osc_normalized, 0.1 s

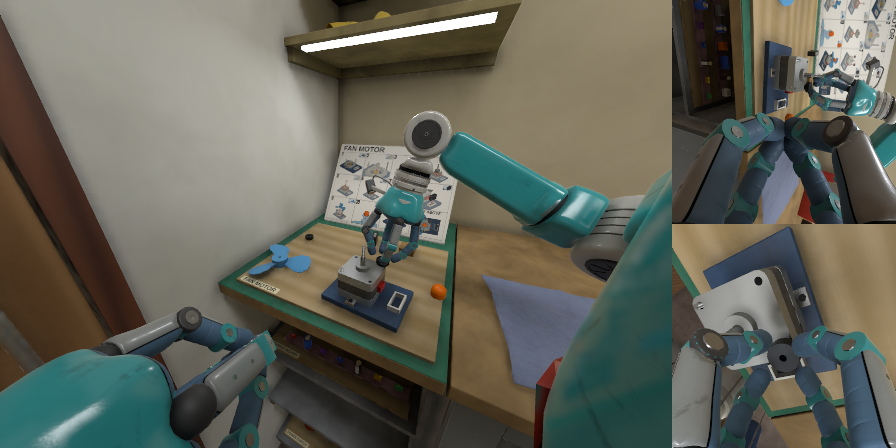R 346 -386 1002, 12 24 -96, -79 -56 -24, 28, tips 0 -20 123, 17 0 121, 0 21 123, -24 0 123. L 265 -92 1077, 46 -76 -46, 74 4 67, 3, tips 0 8 122, 7 0 122, 0 -8 123, -7 0 122. Base. Head -44 24. Camera 142 -64 1229, 66 -63 -41, -69 -72 0

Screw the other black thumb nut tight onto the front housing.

[0.000, 0.001, 0.080, 0.000, 0.000, 0.000, 0.43, 0.000, 0.000, 0.000, 0.000, 0.000, 0.000, 0.000, 0.000, 0.000, 0.000, 0.000, 0.000, 0.000, 0.000, 0.000, 0.000, 0.000, 0.000, 1.00, 0.000, 0.000, 0.000, 0.000, 0.000, 0.000, 0.000, 0.000, 0.000, 0.000, 0.000, 0.000, 0.000, 0.000, 0.000, 0.000, 0.000]
